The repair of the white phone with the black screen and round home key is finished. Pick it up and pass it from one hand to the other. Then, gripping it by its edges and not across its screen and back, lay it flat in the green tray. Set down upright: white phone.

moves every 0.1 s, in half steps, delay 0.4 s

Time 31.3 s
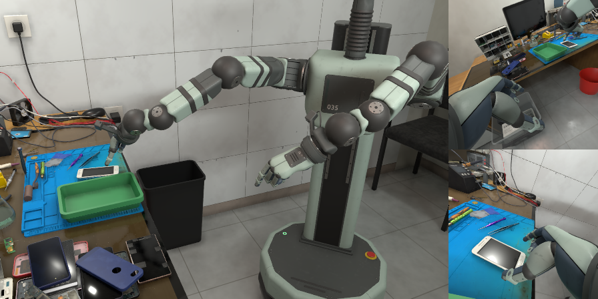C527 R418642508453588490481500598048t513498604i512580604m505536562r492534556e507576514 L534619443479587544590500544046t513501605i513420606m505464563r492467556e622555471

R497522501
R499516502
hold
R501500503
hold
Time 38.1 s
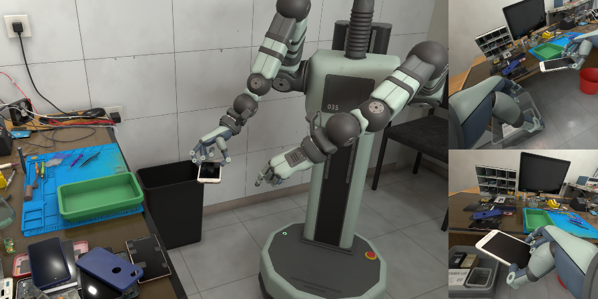C527 R499628474503577436400500495034t512508593i512571593m506538553r492536547e551531523 L534619443479587544590500544046t513501605i513420606m505464563r492467556e622555471

R549492480500478500500
R534494486499484502500
R521494492498490499500
R509496497
R502498501500498500500
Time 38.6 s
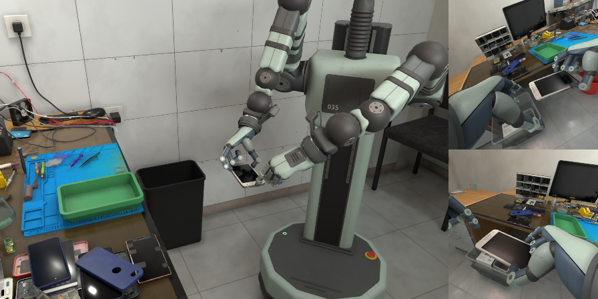C527 R519626465524576440407501464034t512508593i512571593m506538553r492536547e552528528 L534619443479587544590500544046t513501605i513420606m505464563r492467556e622555471

R501500503
R501498503
hold
hold
R499498502
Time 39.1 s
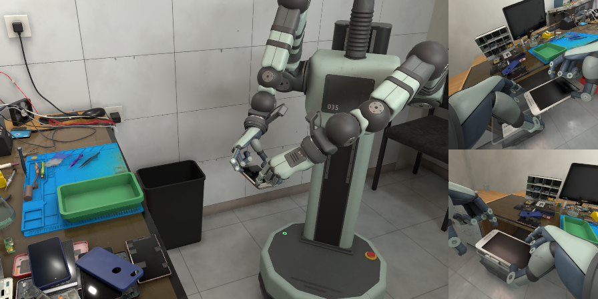C527 R524625463529576442410500456034t512508593i512571593m506538553r492536547e552528529 L534619443479587544590500544046t513501605i513420606m505464563r492467556e622555471

hold
R499498502
hold
R501498503
hold
L500498506498502499500
L496500511496502499500
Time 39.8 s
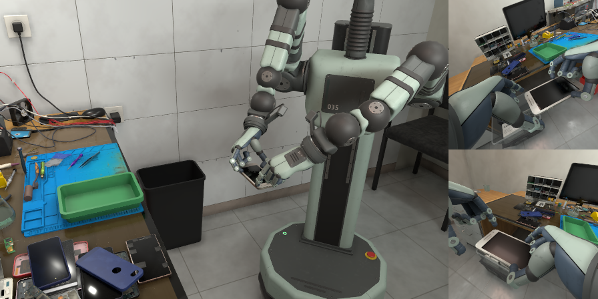C527 R524625463529576442410500456034t512508593i512571593m506538553r492536547e552528529 L534619443479587544590500544046t513501605i513420606m505464563r492467556e622555471

L488502523494502500500
R501498503 L482504536492502499500
L478506541490504497500
L479510539490504497500
L486514529
L495512515
L500508506
